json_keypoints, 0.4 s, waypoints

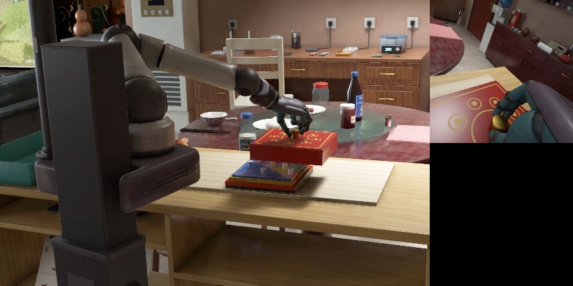R 643 -50 166, 34 4 -94, 70 -68 22, 18, tips 14 29 124, 24 62 126, 6 63 125, -10 43 56, -22 42 51. Base. Camera -996 -1000 639, 77 58 -26, 59 -80 -5
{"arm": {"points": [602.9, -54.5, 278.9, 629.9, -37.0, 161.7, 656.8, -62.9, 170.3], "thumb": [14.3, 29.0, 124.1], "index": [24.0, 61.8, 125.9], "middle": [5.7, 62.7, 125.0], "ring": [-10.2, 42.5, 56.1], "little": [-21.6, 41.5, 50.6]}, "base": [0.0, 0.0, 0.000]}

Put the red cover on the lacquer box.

{"arm": {"points": [587.7, 14.9, 245.9, 619.6, 27.6, 130.3, 636.0, 11.8, 135.5], "thumb": [16.5, 45.6, 119.2], "index": [22.2, 51.9, 122.7], "middle": [5.6, 55.4, 121.9], "ring": [-10.4, 42.6, 56.0], "little": [-21.0, 41.1, 50.8]}}
